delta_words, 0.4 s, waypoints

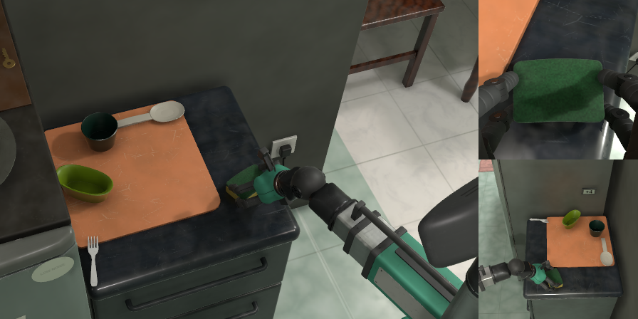R 136 1504 1049, -42 76 50, 76 -1 65, 78, tips 18 -47 146, 18 47 146, -18 47 146, -18 -46 146. Camera 1534, 6 80 60, 100 -7 0

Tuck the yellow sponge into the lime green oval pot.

R left 22 down 1 away 60 tipaway 0t500500501i500500500m500497501r500504500
